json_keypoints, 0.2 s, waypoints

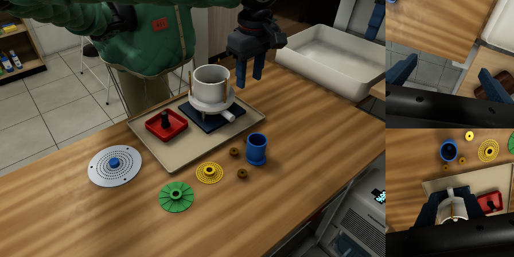R 721 -192 222, 0 1 -100, -10 -100 -1, 43. L 885 55 322, 0 0 -100, 0 100 0, 110. Camera 1071 -658 604, -56 46 -69, 67 75 -5
{"right": {"points": [721.5, -192.8, 341.6, 724.3, -160.6, 221.9, 718.3, -223.2, 221.4]}, "left": {"points": [885.6, 54.6, 441.6, 885.4, 119.9, 321.7, 885.4, -10.1, 321.4]}}

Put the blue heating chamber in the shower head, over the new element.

{"right": {"points": [771.1, -204.9, 231.2, 775.3, -157.7, 111.4, 767.4, -251.3, 111.1]}, "left": {"points": [885.9, 54.7, 440.6, 885.9, 119.9, 320.7, 886.0, -10.1, 320.5]}}
